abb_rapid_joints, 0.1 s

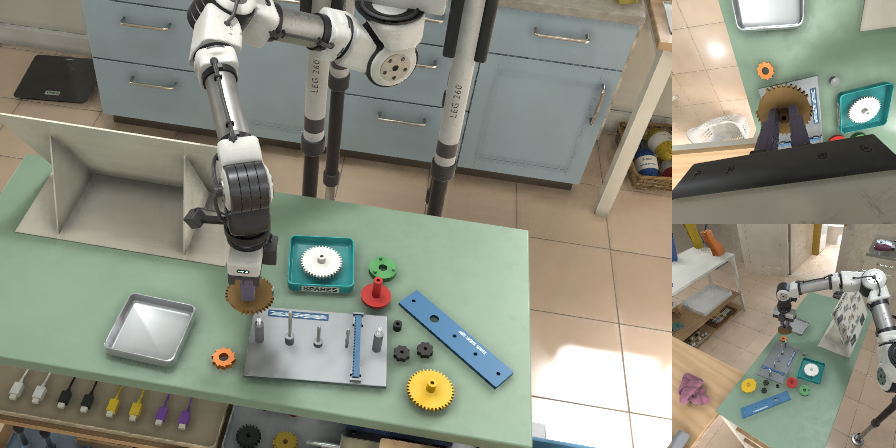R joints 58 117 -103 93 117 -77 -71, 768 -116 1021, 0 -1 -100, -99 -17 0, 15. Torso joints 674. Base. Camera 1534 136 2008, -69 -11 -72, -21 98 6
MoveAbsJ [57.8,117.1,-103.3,92.7,116.9,-77.1,-71.1], vmax, fine, tool0;
g_MoveTo 14.9;
Set_torso [673.6];
Set_base [0.0,0.0,0.0];

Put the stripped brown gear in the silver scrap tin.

MoveAbsJ [58.6,115.7,-102.6,92.3,115.5,-77.8,-71.5], vmax, fine, tool0;
g_MoveTo 0.0;
Set_torso [674.5];
Set_base [0.0,0.1,0.0];
